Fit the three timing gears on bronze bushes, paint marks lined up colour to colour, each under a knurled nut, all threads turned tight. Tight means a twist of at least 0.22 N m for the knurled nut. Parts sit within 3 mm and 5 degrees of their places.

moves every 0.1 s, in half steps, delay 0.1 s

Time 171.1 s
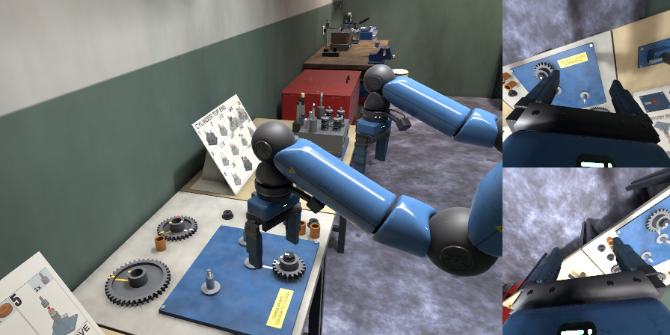C525 R577615486500600500428500431094e642578445 L508620402500600500428500431094e573586363

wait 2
B503499500
B506499500
R500500502 L500500502 B508498499
B511497499
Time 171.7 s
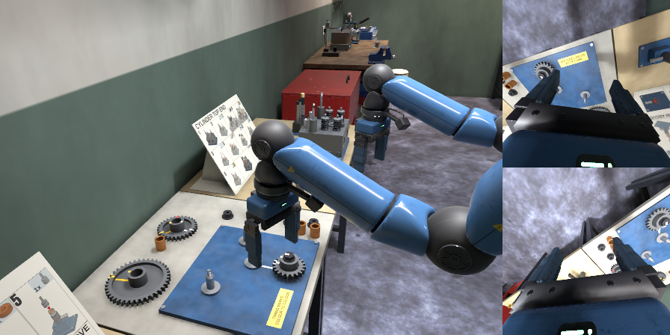C525 R577615487500600500428500431094e641578446 L507620403500600500428500431094e572586364

B514496499
B516496499
B517496499
B520495499
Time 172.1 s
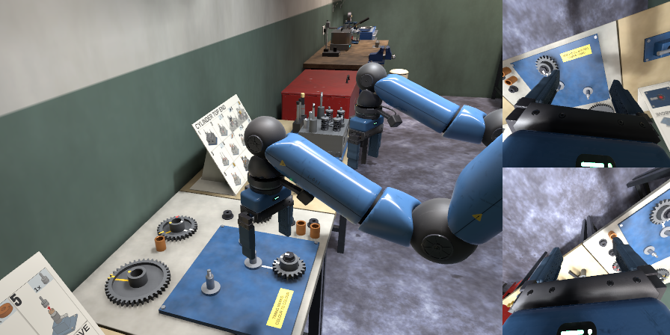C525 R574615494500600500427500431094e639578451 L504620410500600500427500431094e569586369

B522495498
B524494498
B526494498
B528493498
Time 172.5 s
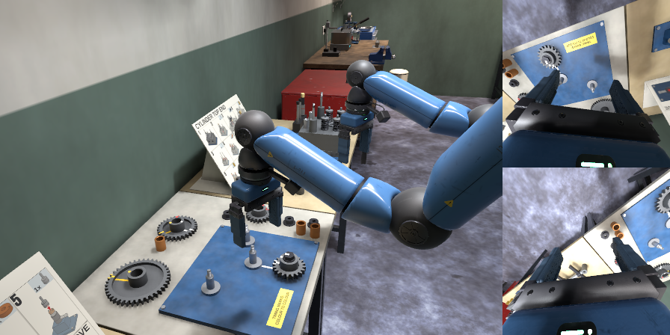C525 R569615503500600500427500432094e634578460 L499620420500600500427500432094e564586378

B529493498
B530492498
B531492498
B532492498
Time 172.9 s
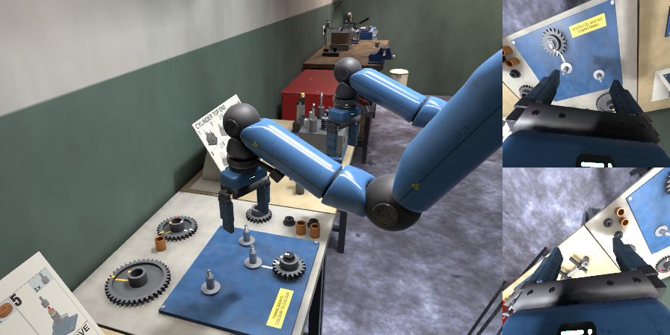C525 R563615516500600500426500432094e628578472 L492620433500600500426500432094e558586391

B533492498
B533492498
B533492498
B534492497
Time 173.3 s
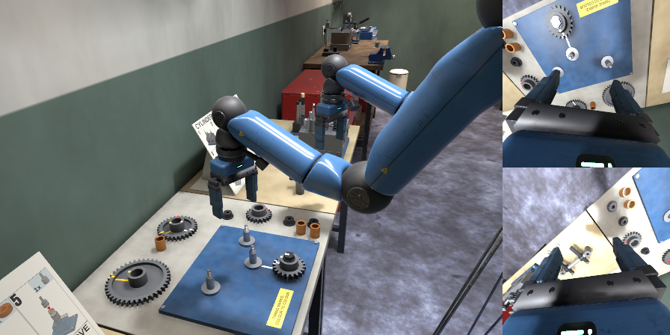C525 R557615530500600500426500433094e621578485 L485620447500600500426500433094e551586405

B534492497
B533492498
B532492498
B532492498
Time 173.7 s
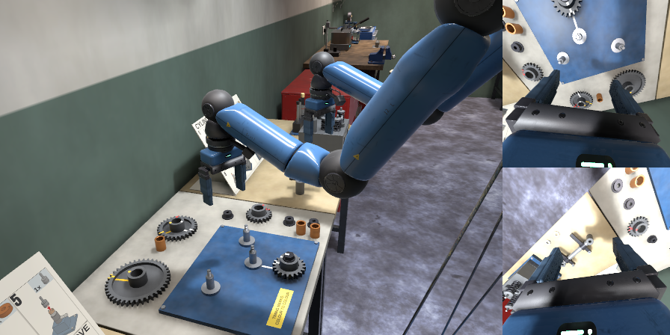C525 R550615544500600500426500433094e614578499 L478620462500600500426500433094e543586419

B531492498
B530493498
B528493498
B527493498
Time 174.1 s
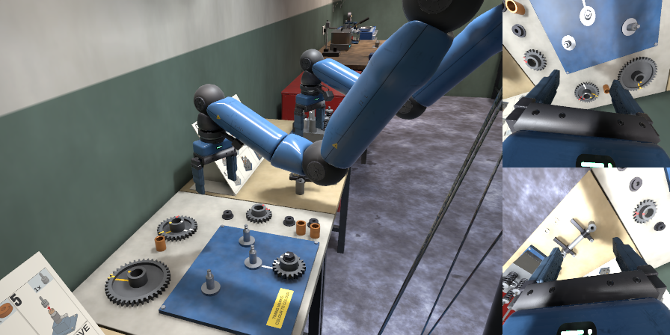C525 R545615557500600500425500434094e608578512 L472620476500600500425500434094e536586432

B525494498
B523495498
B521495498
B519495499
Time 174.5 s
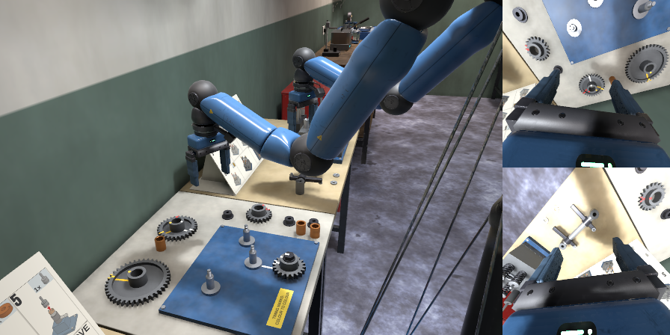C525 R540615568500600500425500434094e603578522 L467620487500600500425500434094e531586443

B517496499
B515496499
B512497499
B510498500
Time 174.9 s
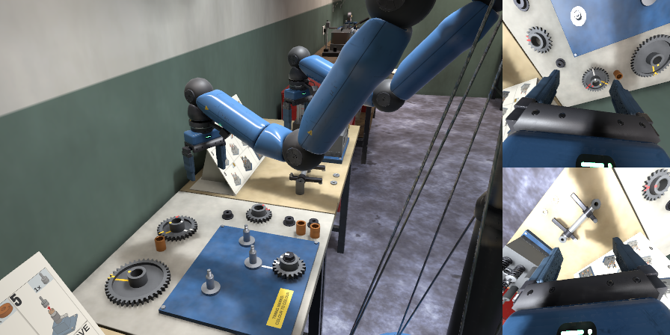C525 R537615575500600500424500434094e599578531 L463620495500600500424500434094e527586452

B507498500
B504499499
hold
hold
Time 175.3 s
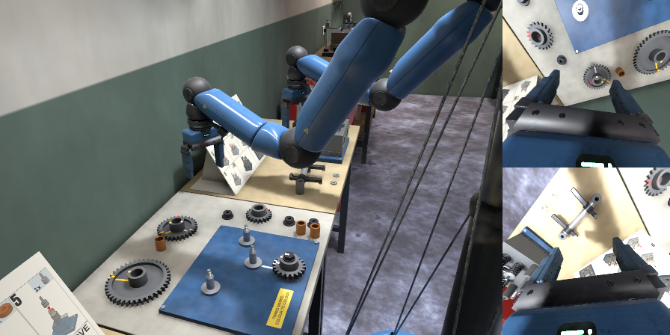C525 R536615577500600500424500435094e598578532 L462620497500600500424500435094e526586454

hold
hold
hold
hold
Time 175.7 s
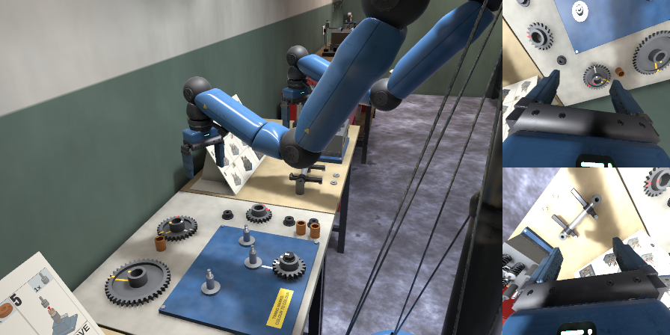C525 R536615577500600500424500435094e598578532 L463620496500600500424500435094e526586454

R511508494 L489506496500504500464
R528518483 L474514487500510500500
R546532473 L458524477500518500500
R561542463 L443532470500524500500
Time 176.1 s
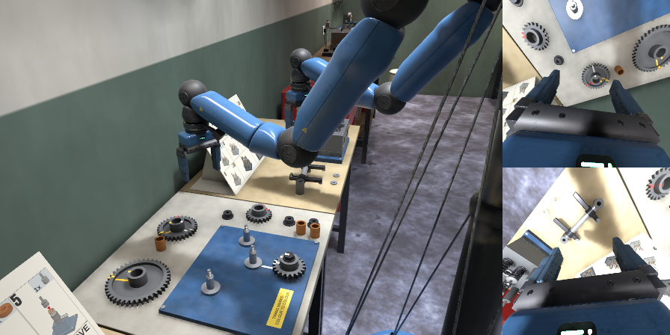C525 R540618575500600500424500435094e601581531 L458623495500600500421500439094e524585454

R570548459 L433538466500526500500
R574548458 L430542465500528502500
R576542456 L428542465500530502500
R579532453 L428542465500532500500
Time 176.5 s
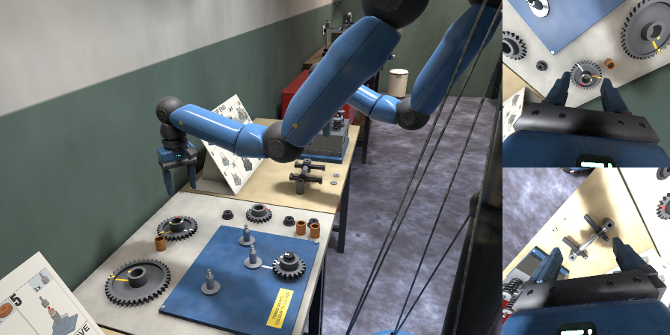C525 R558629565500600500424500435094e620592518 L441633486501600500408500460058e513580452

R583518452 L432540466502530500500
R585506452 L439536469502526502500
R586502450 L455530479500520502500
R586502450 L472520486500512502500
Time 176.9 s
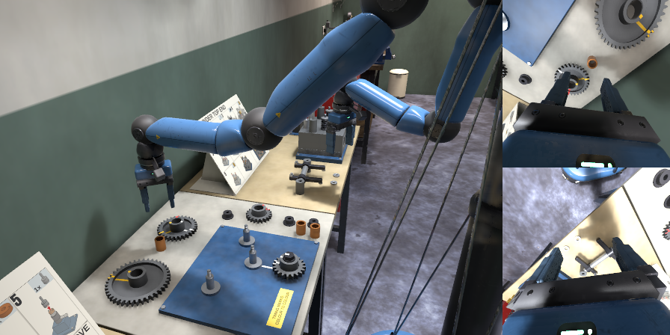C525 R575631555500600500424500435094e632596509 L429640480501600500403501477058e504573452

R588500451 L487510493500506502500
R588500451 L496502499
R586500450
R585500452
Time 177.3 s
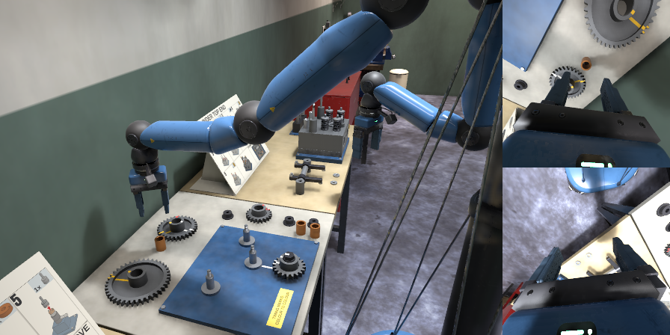C525 R594632544500600500424500435094e649597495 L427643479500600500402500481058e500569452

R581500453
R574500456
R558500467
R539502477
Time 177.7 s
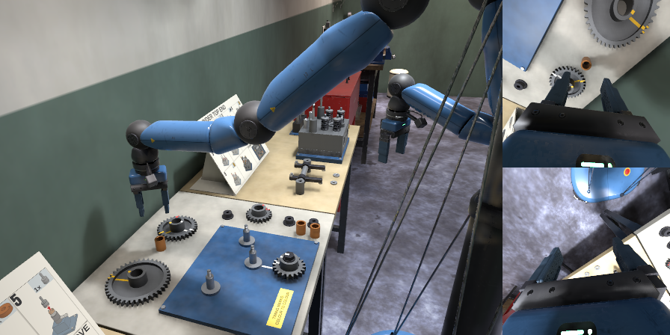C525 R613631533500600500424500435094e665591476 L427642479500600500402500481058e500569452

R518502489
hold
hold
hold
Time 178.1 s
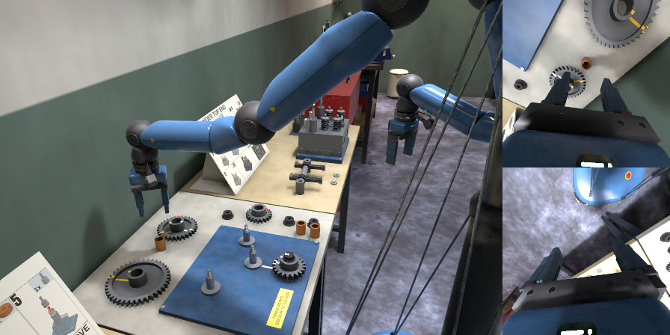C525 R615632532500600500424500435094e667590473 L427643479500600500402500481058e500569452

R500508500e500510500 L500508500e502510500
R500524500e500526500 L500524498e500526498
R500538500e500536498 L500540498e500538500
R500548500e500540498 L500548500e500540500
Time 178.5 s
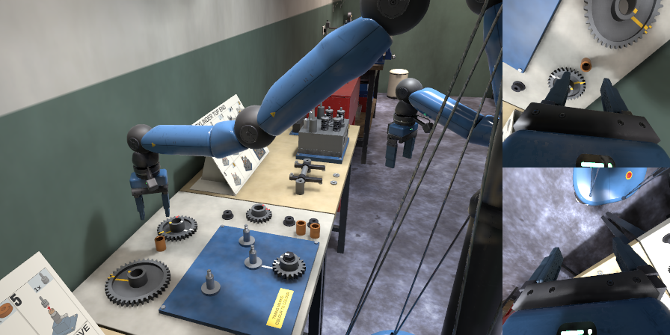C525 R615637532500600500424500435094e667594473 L427648479500600500402500481058e500574452

R500550500e503540496 L500550502e498540502
R500544500e500540498 L500542502e500540500
R500538500e500540500 L500536500e500540500
R500534500e500540500 L500534500e502542498
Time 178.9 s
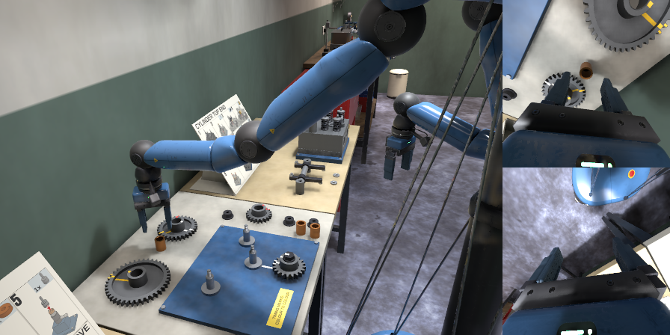C525 R615647532500600500424500435094e667604473 L427658479500600500402500481058e500583452

R500524498e498538502 L500524498e504542499
L500508500
L500500500
hold
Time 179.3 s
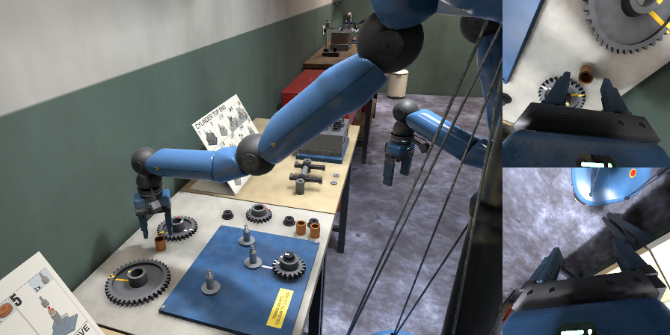C525 R615650532500600500424500435094e667609473 L426661479500600500402500481058e500588452

R502502500
hold
L500504500
L500514500
L502522502
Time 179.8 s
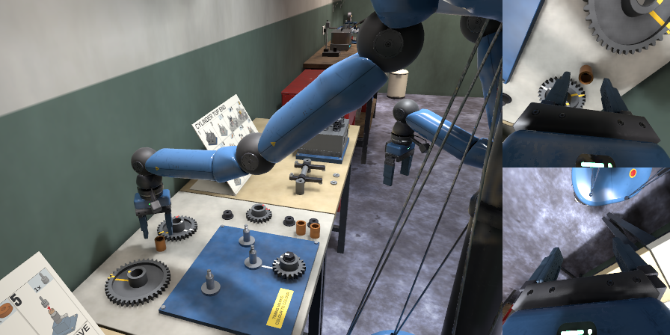C525 R615650532500600500424500435094e667608473 L427662479500600500402500481058e500588452

L502530502
L500534500
L500532500
L500524500
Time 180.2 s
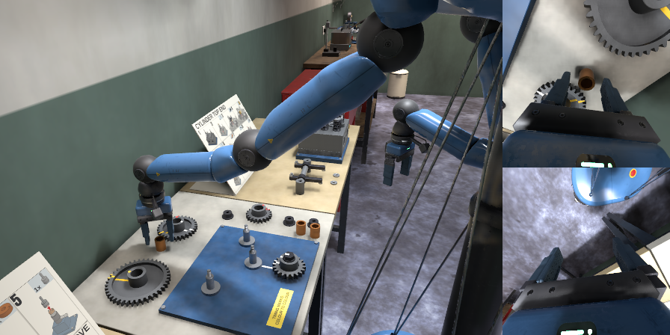C525 R615651532500600500424500435094e667608473 L427668479500600500402500481058e498586453

hold
hold
hold
L500500500502500500461
